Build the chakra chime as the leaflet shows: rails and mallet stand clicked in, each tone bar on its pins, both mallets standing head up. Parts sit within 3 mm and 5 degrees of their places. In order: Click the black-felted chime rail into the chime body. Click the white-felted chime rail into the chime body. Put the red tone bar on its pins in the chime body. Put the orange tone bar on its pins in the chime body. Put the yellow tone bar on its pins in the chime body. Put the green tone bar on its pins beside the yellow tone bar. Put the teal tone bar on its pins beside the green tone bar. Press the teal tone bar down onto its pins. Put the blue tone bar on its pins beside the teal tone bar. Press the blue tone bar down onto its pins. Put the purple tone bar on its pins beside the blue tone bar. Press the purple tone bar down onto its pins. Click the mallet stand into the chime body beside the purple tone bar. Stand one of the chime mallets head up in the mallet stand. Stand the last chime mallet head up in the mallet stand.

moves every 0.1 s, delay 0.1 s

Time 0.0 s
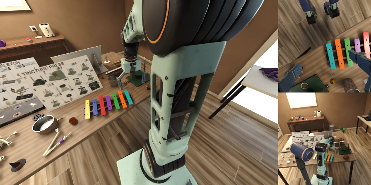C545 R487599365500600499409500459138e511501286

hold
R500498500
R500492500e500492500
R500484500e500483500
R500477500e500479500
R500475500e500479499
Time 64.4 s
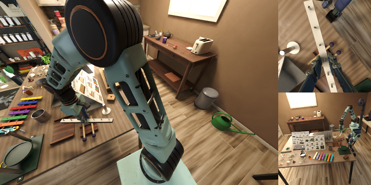C545 R417629321500600499501499400021e484509295

B492467483
B491466482
B491466482
B491466482
B491468483
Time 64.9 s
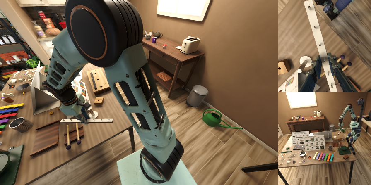C545 R417629321500600499501499400021e483509295

B492471484
B493474486
B494478488
B496483491
B497489494
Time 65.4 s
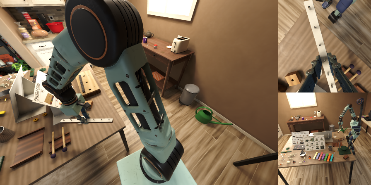C545 R417629321500600499501499400021e485509296

B499495497
B501497500
B504495503
B508490506
B512486508
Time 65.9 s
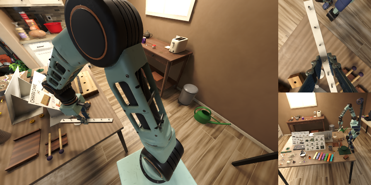C545 R417629321500600500501500400021e485509295

B515481510
B518477512
B521474514
B524471515
B526469517
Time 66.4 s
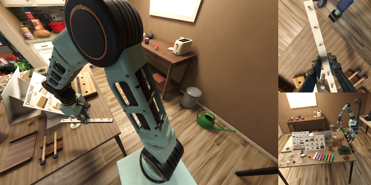C545 R417629321500600500501500400021e485509296

B527467518
B528465519
B529464519
B531463520
B531464520
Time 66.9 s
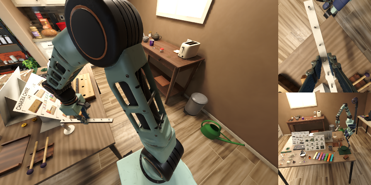C545 R417629321500600500501500400021e484509294

B530465519
B528465519
B527466518
B526469517
B524472515
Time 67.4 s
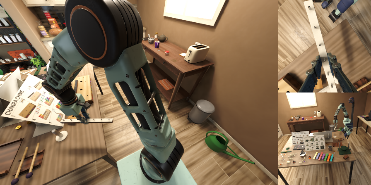C545 R417629321500600499501499400021e484509294

B521475514
B518478512
B515481510
B511485508
B508490505
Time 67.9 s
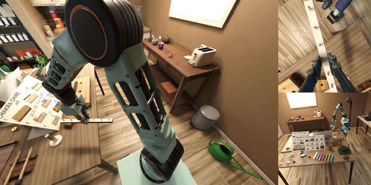C545 R417629321500600499501499400021e484509295

B505495503
B503498503
B509497510
B520494521
B533490534
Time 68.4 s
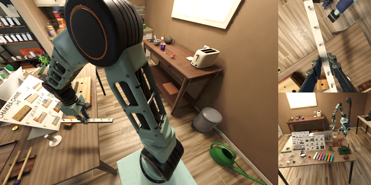C545 R417628321500600500501500400021e485508296

B544487544
B552485553
B557484559
B560484561
B560484561
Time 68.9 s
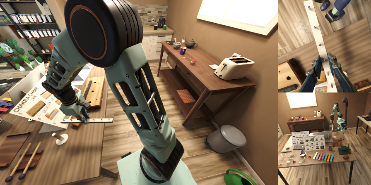C545 R417629321500600500501500400021e486509293

B556485558
B551486553
B543488545
B533490535
B522493523
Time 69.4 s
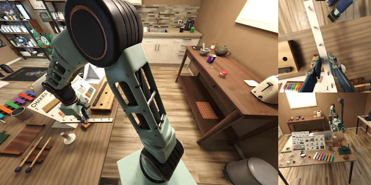C545 R417629321500600499501499400021e485509295

B510497510
hold
hold
hold
hold
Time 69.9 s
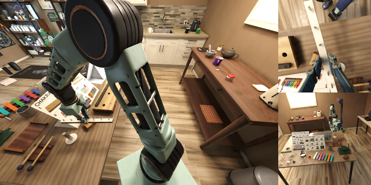C545 R417629321500600499501499400021e485509296

hold
R501500506500497500500
R503501513500493500500
R506502523500489500500
R508502532500485500500
R510503540500480500500
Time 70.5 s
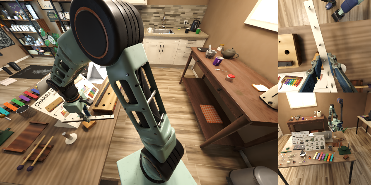C545 R419629328500600499514499401021e486510300

R511504546501477500500
R512504548501476500500
R512504548500476500500
R512505548500476500500
R512505548501476500500
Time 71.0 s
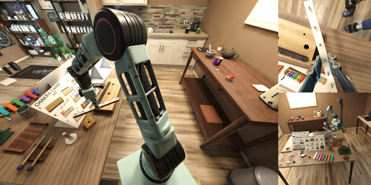C545 R425631351500600498551499414021e487515312

R512505548501476501500
R512506548501476501500
R512508548501476500500
R512509547501476500500
R511512546501476500500
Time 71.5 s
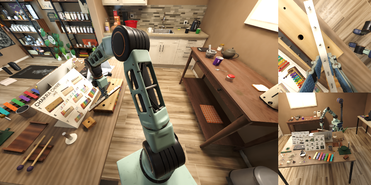C545 R432635380500600498587499450021e492528331

R511514544501476501500
R510516538500478501500
R508516531501482500500
R505513521501487500500
R502509513501491500500
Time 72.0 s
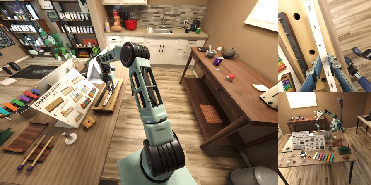C545 R437643400500600498599500486021e493540342

R501505506
hold
hold
hold
R500503499500499500500
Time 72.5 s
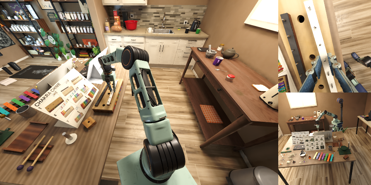C545 R437645403500600499600500494021e493543344

R499506498500498500500
R499506499499498500500
R499504499
hold
hold
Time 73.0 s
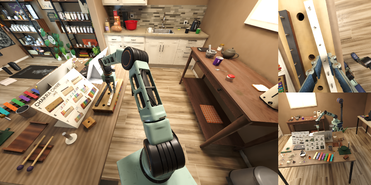C545 R437648403500600498600500496021e493544344

hold
R501500500501500499500
R501501500
R500503500
R500505500
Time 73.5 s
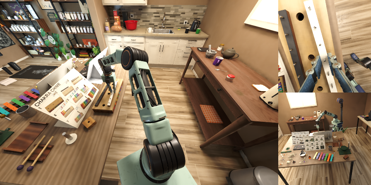C545 R437648403501600499600499496021e492544344

R500506500
R500507500
R500509500
R500511500
R500513500
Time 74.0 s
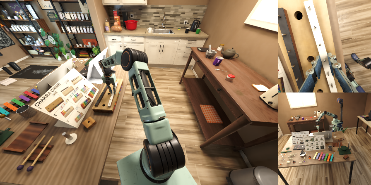C545 R437651403501600499600499496021e492546345

R500518500
hold
R501518500
hold
hold
R500512500
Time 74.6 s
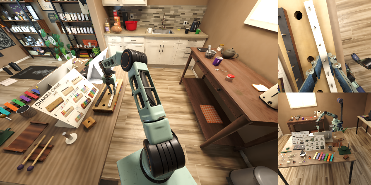C545 R437652404500600499600500496021e491546346

R500506500
R500501500
R501497500
R500496500
hold
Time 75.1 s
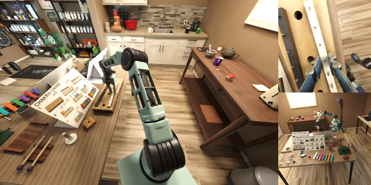C545 R437651402501600499600499496021e492545345

hold
R501496500500500500525
hold
hold
hold
hold
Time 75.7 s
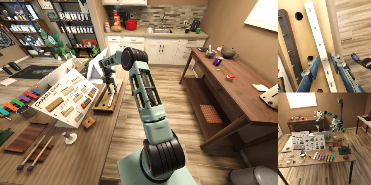C545 R437650403500600499600500496046e492545345

hold
R500498499
R500494499
R501487497500501500500
R502480493499504501500
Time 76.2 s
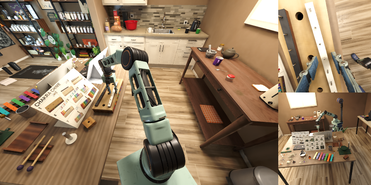C545 R437649402501600499600499496046e492544344

R505474485499507503500
R508470478499510504500
R510469471499512504500
R511470465498514505500
R512471462498515505500
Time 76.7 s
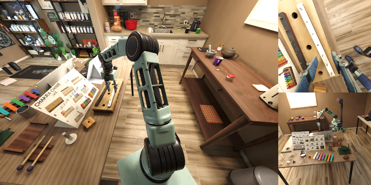C545 R441633391494600499597506478046e500530336

R513473462497515505500
R512474461496515505500
R513475460496515505500
R512477462496513505500
R511480467496512504500
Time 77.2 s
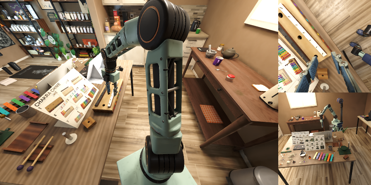C545 R448619370483599498586514451046e510511314

R509484474496510503500
R506489482497506502500
R503494490498503501500
hold
hold
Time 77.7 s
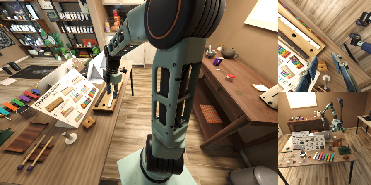C545 R452612359478598497578515440046e514504299

hold
B497501497
B488504490
B477508481
B466513471
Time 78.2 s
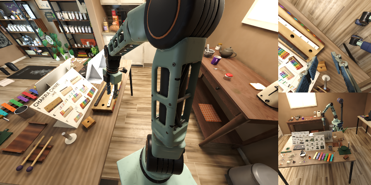C545 R452612359479598496578515440046e514504299

B457517463
B449520456
B444522452
B442523450
B443523449
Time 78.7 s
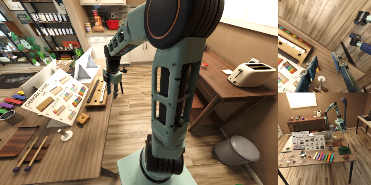C545 R452612359479598496578515440046e514504299

B445522452
B450520456
B456517462
B465513469
B476509478
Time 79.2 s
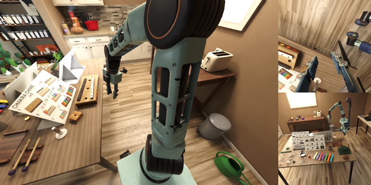C545 R452612359478598497578515440046e513504301

B488505489
B496502497
B498503499
R500500500 B496507498
B494512497
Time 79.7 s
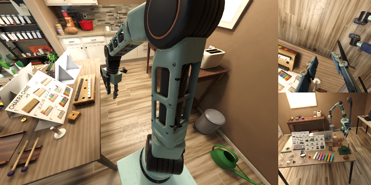C545 R452612359479598496578515440046e514504299

B491516496
B489520495
B487523494
B485526493
B484529493
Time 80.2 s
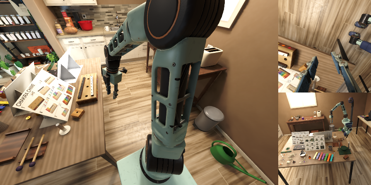C545 R452612359479598496578515440046e514504299

B483532492
B482533492
B481535491
B481537491
B480538490
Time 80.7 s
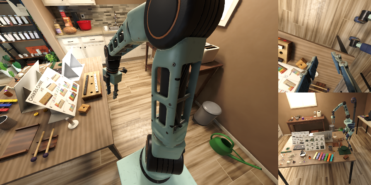C545 R451612359479598496578515440046e515504301

B480538490
B480537490
B480536491
B480536491
B481535491
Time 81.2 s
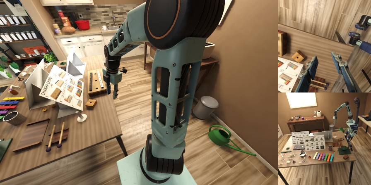C545 R452612359479598497578515440046e515504301

B482533492
B484530493
B485528493
B486526493
B488522494
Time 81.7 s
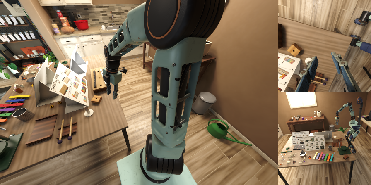C545 R452612359479598497578515440046e514504299

B490518495
B492515496
B494511497
B497507499
hold
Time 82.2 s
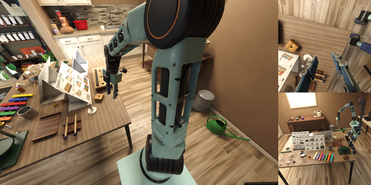C545 R452612359479598497578515440046e514504299

B500501500
B500503499
B501505500
B502507500
B503509500
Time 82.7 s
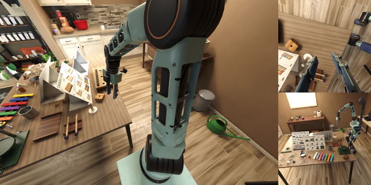C545 R452612359479598497578515440046e514504299

B503511500
B504513500
B504515500
B505517500
B506519500
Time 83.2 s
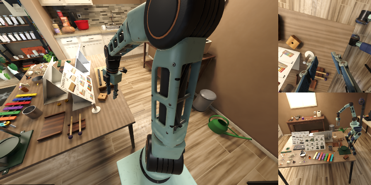C545 R452612359479598496578515440046e515504299

B506520499
B506522499
B507524500
B508526500
B508527500
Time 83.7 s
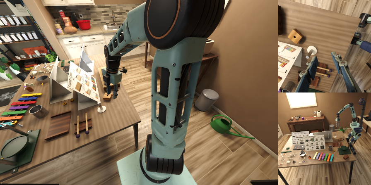C545 R452612359479598497578515440046e515504299

B509528500
B509530500
B509531499
B510532499
B510533500
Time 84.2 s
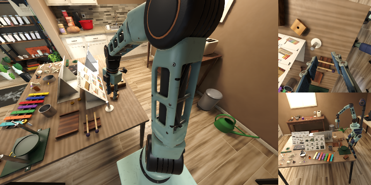C545 R452612359479598497578515440046e514504299

B510534500
B511536499
B511537499
B511538500
B512538500
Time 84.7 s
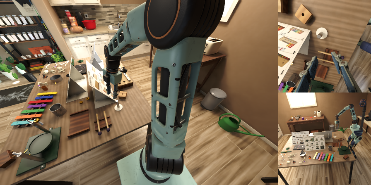C545 R452612359479598497578515440046e516504299

B512538500
B512539499
B512539499
B512540500
B511540500
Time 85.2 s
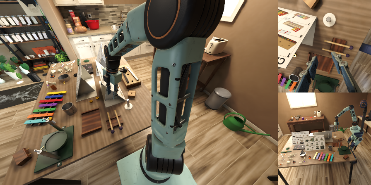C545 R452612359479598497578515440046e514504299

B512540499
B512540499
B512540500
B512540500
B512539500
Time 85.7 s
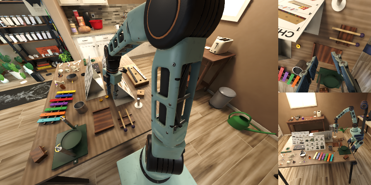C545 R452612359479598497578515440046e516504299

B512539499
B511538499
B511538500
B511537500
B511536499
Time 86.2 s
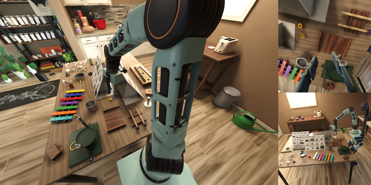C545 R452612359479598497578515440046e516504299

B511535499
B510534500
B510532500
B509531500
B509530500
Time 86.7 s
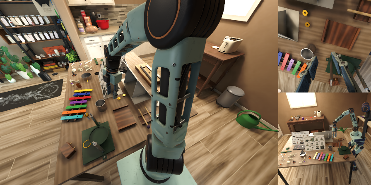C545 R452612359479598497578515440046e515504299

B509529500
B508528499
B508526499
B507524500
B507522500
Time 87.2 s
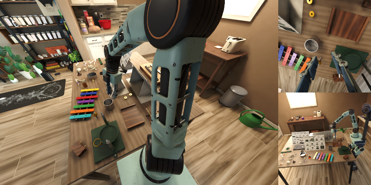C545 R452612359479598497578515440046e515504299

B506521500
B506519500
B505517500
B505515499
B504514499
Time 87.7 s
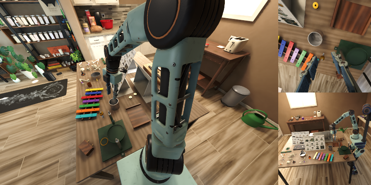C545 R452612359479598497578515440046e514504299

B503511500
B503509500
B502507500
B502506500
hold
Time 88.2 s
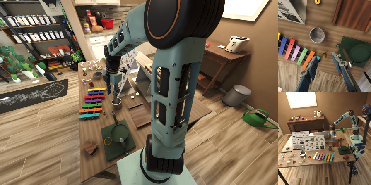C545 R452612359479598497578515440046e514504299

hold
hold
hold
hold
R496502504500502501493
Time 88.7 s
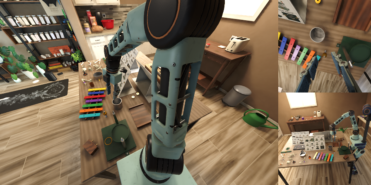C545 R452612359479598497578515440046e514504299

R491505508499504501500
R484510515498506502500
R478514520497509504500
R472517526496512505500
R469519529496514505500
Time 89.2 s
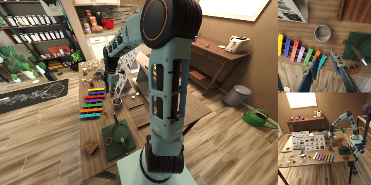C545 R443617367474596495570516430039e512508308

R467520531496514505500
R466520531495514505500
R466521531495515506500
R467521530495515506500
R468521529495514506500
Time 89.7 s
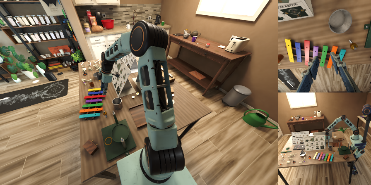C545 R425629383464593494547512413039e504522328

R467522530495514506500
R467523529494514505500
R468524527494513505500
R472524523495512505500
R477521519496510505500
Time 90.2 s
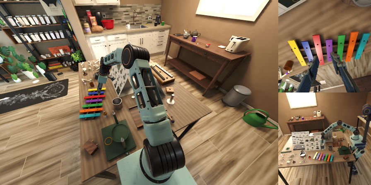C545 R408642399455589492524504403039e494541343

R484515513497508504500
R490510508498505502500
R496504504500503501500
hold
R500499501
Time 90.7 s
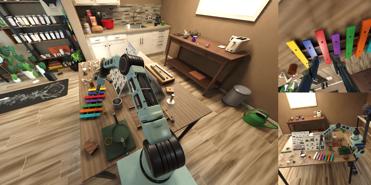C545 R402648404451587494513500401039e489552347

hold
hold
R498504499
R496509498
R492515497
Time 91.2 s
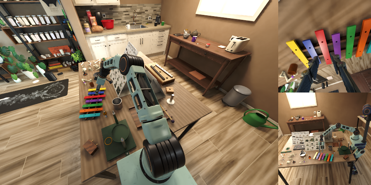C545 R401649404451587494513500401039e488552347

R489520497
R487524497499501501500
R487524498
R489520498
R492515498
